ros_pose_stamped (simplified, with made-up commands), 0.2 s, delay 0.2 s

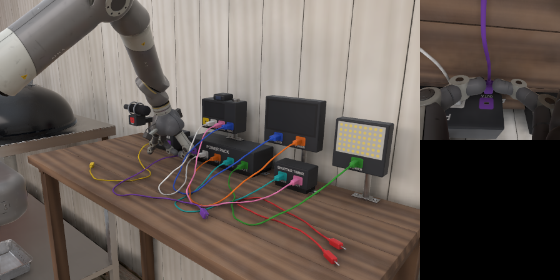R 706 96 33, 37 2 -93, -3 100 1, 8, tips 0 -18 158, 30 121 160, 0 14 160, -30 126 156. Base. Camera -51 -783 392, 70 67 -25, 69 -72 0
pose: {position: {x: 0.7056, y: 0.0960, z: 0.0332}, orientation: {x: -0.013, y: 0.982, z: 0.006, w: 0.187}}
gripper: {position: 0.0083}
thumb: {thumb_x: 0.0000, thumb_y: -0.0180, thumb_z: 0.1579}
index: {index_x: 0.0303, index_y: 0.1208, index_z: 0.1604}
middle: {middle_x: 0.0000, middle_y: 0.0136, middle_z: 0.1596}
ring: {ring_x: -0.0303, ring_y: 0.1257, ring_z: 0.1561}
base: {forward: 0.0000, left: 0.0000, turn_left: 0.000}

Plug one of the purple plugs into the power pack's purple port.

pose: {position: {x: 0.7278, y: 0.0960, z: 0.0359}, orientation: {x: 0.002, y: 0.968, z: -0.001, w: 0.252}}
gripper: {position: 0.0000}
thumb: {thumb_x: 0.0000, thumb_y: -0.0069, thumb_z: 0.1503}
index: {index_x: 0.0303, index_y: 0.1259, index_z: 0.1551}
middle: {middle_x: 0.0000, middle_y: -0.0034, middle_z: 0.1493}
ring: {ring_x: -0.0303, ring_y: 0.1265, ring_z: 0.1555}
base: {forward: -0.0001, left: 0.0000, turn_left: 0.000}
